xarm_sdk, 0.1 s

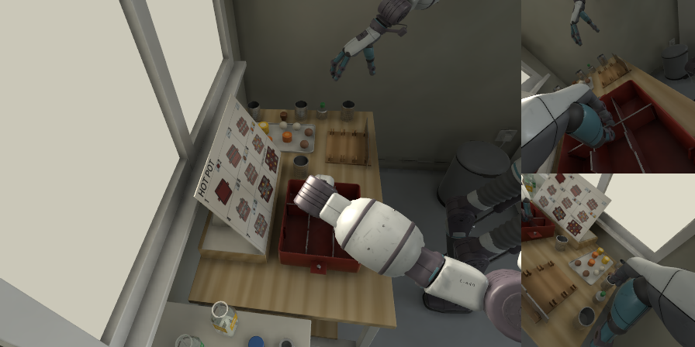R 558 -346 214, 0 0 -100, 96 27 0, 119, tips 21 -14 152, 30 130 154, 6 130 155. L 641 190 69, -1 -6 -100, -1 100 -6, 2, tips 21 -47 154, 31 -69 155, 5 -70 155. Base. Camera 654 819 928, 18 -64 -74, -98 -18 -9
right.set_servo_cartesian([558.0, -346.5, 213.6, 179.8, -0.2, 105.7])
right.set_gripper_position(850)
right.move_thumb(21.3, -13.6, 151.9)
right.move_index(29.9, 129.6, 153.6)
right.move_middle(5.8, 130.3, 154.5)
left.set_servo_cartesian([640.7, 189.9, 68.6, -176.6, -0.6, -179.4])
left.set_gripper_position(12)
left.move_thumb(21.1, -47.2, 153.7)
left.move_index(30.8, -68.9, 154.9)
left.move_middle(5.4, -69.6, 154.5)
base.move(0.0, 0.0, 0.0)

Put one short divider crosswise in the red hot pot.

right.set_servo_cartesian([557.9, -346.3, 213.8, 179.8, -0.1, 105.7])
right.move_thumb(21.2, -13.5, 151.9)
right.move_index(30.0, 129.5, 153.6)
right.move_middle(5.7, 130.2, 154.5)
left.set_servo_cartesian([640.7, 189.9, 68.8, -176.5, -0.6, -179.4])
left.set_gripper_position(58)
left.move_thumb(21.1, -43.2, 153.7)
left.move_index(30.8, -73.5, 154.9)
left.move_middle(5.4, -74.2, 154.6)
base.move(-0.1, 0.0, 0.0)
